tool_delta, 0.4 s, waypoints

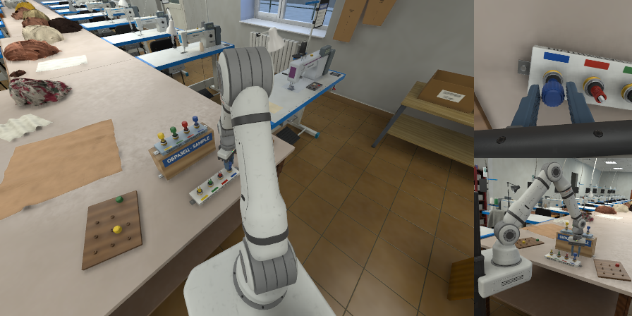R -38 653 573, 0 100 0, -50 0 -87, 32. Base. Camera 730, 0 73 69, 100 0 0

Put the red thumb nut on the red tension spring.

R500500493500500501508 B500500500
